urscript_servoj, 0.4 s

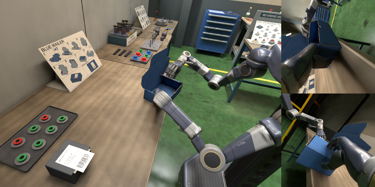R joints 61 45 -39 75 107 -92 -69, 500 -271 937, 25 62 -74, 28 69 67, 64, tips 15 7 124, 21 86 126, 4 86 125, -13 87 122, -28 89 109. L joints 16 56 -51 69 82 -67 -93, 582 -47 874, 49 -34 -80, 40 91 -14, 7, tips 17 -45 124, 21 -66 124, 4 -68 124, -12 -68 122, -28 -70 109. Torso joints 495. Base. Camera 549 683 1481, 13 -78 -61, -97 -22 8
servoj([1.0645, 0.7914, -0.6729, 1.3108, 1.8761, -1.6142, -1.2103]) # right
rq_move(84) # right
set_thumb([0.015, 0.007, 0.124]) # right
set_index([0.021, 0.086, 0.126]) # right
set_middle([0.004, 0.086, 0.125]) # right
set_ring([-0.013, 0.087, 0.122]) # right
set_little([-0.028, 0.089, 0.109]) # right
servoj([0.2745, 0.9701, -0.8896, 1.2082, 1.4395, -1.1688, -1.6231]) # left
rq_move(237) # left
set_thumb([0.017, -0.045, 0.124]) # left
set_index([0.021, -0.066, 0.124]) # left
set_middle([0.004, -0.068, 0.124]) # left
set_ring([-0.012, -0.068, 0.122]) # left
set_little([-0.028, -0.070, 0.109]) # left
set_torso([0.495])
set_base([0.000, 0.000, 0.0000])

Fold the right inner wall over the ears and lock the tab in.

servoj([1.0827, 0.8327, -0.7409, 1.4141, 1.7469, -1.5918, -1.0979]) # right
rq_move(83) # right
set_thumb([0.015, 0.007, 0.125]) # right
servoj([0.2773, 0.9591, -0.8902, 1.2112, 1.4383, -1.1599, -1.6381]) # left
rq_move(255) # left
set_thumb([0.017, -0.056, 0.120]) # left
set_index([0.021, -0.063, 0.124]) # left
set_ring([-0.012, -0.065, 0.121]) # left
set_little([-0.028, -0.068, 0.109]) # left
set_base([0.000, 0.000, -0.0003])
